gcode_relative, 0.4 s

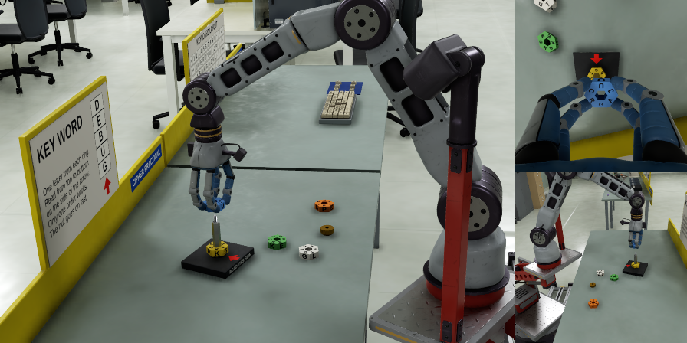R 789 232 162, -1 0 -100, -23 97 0, 25, tips 19 -20 146, 18 21 146, -18 21 146, -18 -21 146. Base. Camera -368 1360 883, 62 -69 -38, -75 -66 -5

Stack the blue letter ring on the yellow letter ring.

G91 G1 X18.7 Y-4.4 Z0.4 A0.0 B0.0 C0.0 S10.5
